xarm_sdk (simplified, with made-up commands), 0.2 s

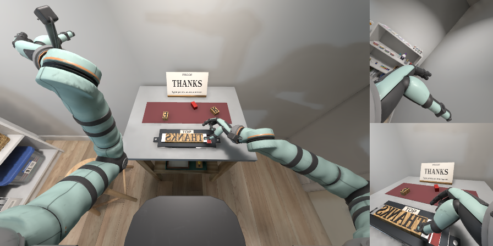R 428 -85 57, 0 76 -66, 100 0 0, 34, tips 13 7 104, 13 72 106, 6 36 62. L 512 333 370, 98 21 -3, 21 -98 0, 81, tips 13 10 103, 18 -89 104, 3 -89 105. Base. Head 0 45. Camera 169 -1 500, 56 0 -83, 0 -100 0
right.set_servo_cartesian([428.3, -85.2, 57.1, -180.0, -49.1, 90.1])
right.set_gripper_position(362)
right.move_thumb(12.8, 7.0, 104.4)
right.move_index(12.8, 71.5, 105.5)
right.move_middle(5.6, 36.2, 62.2)
left.set_servo_cartesian([511.6, 333.3, 369.9, -176.8, -88.5, 9.1])
left.set_gripper_position(850)
left.move_thumb(12.7, 10.3, 103.3)
left.move_index(17.8, -89.0, 104.3)
left.move_middle(3.4, -89.5, 105.3)
base.move(0.0, 0.0, 0.0)
head.move(0.1, 45.1)

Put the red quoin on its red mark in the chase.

right.set_servo_cartesian([471.4, -77.7, 66.5, -179.9, -49.1, 95.5])
right.set_gripper_position(363)
right.move_thumb(12.7, 7.3, 104.4)
right.move_index(12.8, 71.6, 105.5)
right.move_middle(5.6, 36.2, 62.3)
left.set_servo_cartesian([512.2, 333.5, 369.5, -176.5, -88.5, 8.9])
base.move(-0.1, 0.0, 0.0)
head.move(0.2, 45.1)
